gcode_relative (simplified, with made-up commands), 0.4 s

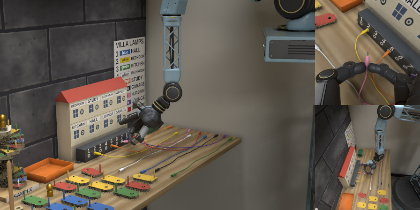R 703 -178 70, 63 16 -76, 38 -91 13, 2, tips 0 -15 159, 30 127 155, 0 10 161, -30 123 159. Base. Camera 234 1792 709, 17 -96 -23, -98 -17 0

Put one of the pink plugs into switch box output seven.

G91 G1 X-0.6 Y-61.4 Z-15.2 A-1.1 B-0.1 C-27.1 S0.0
